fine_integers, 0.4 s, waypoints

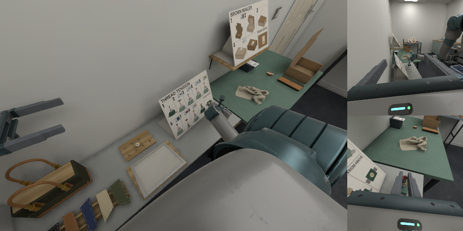R 362 -698 109, 11 -81 -58, -99 -14 0, 16. L 539 65 491, -15 -99 -7, -98 14 12, 128. Camera 112 -47 832, 47 -38 -80, -63 -78 0
36155,-69751,10911,17820,-15404,9178,1647,53904,6473,49124,12086,-12494,9839,12800

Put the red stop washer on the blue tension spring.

36169,-69721,10453,17821,-15407,9195,49,53917,6482,49115,12079,-12497,9849,12800
